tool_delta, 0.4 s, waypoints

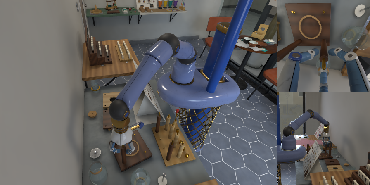R -61 656 387, 0 100 0, -5 0 -100, 29, tips 0 -23 147, 19 11 146, -20 11 147. Base. Camera 815, 1 64 77, 100 -2 0

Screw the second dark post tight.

R500500500500500393501t500500500i500500500m499500500
